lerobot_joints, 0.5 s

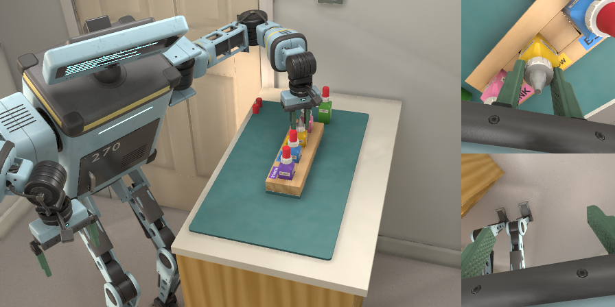R joints 8 126 25 128 117 -69 48, 384 -314 195, 0 0 -100, 0 -100 0, 110. L joints 102 97 -71 121 93 -90 -5, 349 486 121, 0 0 -100, -49 -87 0, 31. Torso joints 381. Base. Camera 1263 -571 1074, -61 51 -60, 68 73 -6
{"right_j1.pos": 8.4, "right_j2.pos": 126.5, "right_j3.pos": 24.6, "right_j4.pos": 128.4, "right_j5.pos": 117.4, "right_j6.pos": -69.4, "right_j7.pos": 47.8, "right_grip.pos": 100, "left_j1.pos": 101.5, "left_j2.pos": 97.5, "left_j3.pos": -71.0, "left_j4.pos": 121.5, "left_j5.pos": 92.8, "left_j6.pos": -90.4, "left_j7.pos": -4.9, "left_grip.pos": 28, "t1.pos": 381.1, "forward.pos": 0.0, "left.pos": 0.0, "turn_left.pos": 0.0}

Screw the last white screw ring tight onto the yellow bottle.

{"right_j1.pos": 8.4, "right_j2.pos": 126.5, "right_j3.pos": 24.6, "right_j4.pos": 128.3, "right_j5.pos": 117.4, "right_j6.pos": -69.4, "right_j7.pos": 47.8, "right_grip.pos": 100, "left_j1.pos": 100.5, "left_j2.pos": 97.6, "left_j3.pos": -70.3, "left_j4.pos": 121.5, "left_j5.pos": 92.8, "left_j6.pos": -90.0, "left_j7.pos": -21.9, "left_grip.pos": 24, "t1.pos": 381.1, "forward.pos": 0.0, "left.pos": 0.0, "turn_left.pos": 0.0}
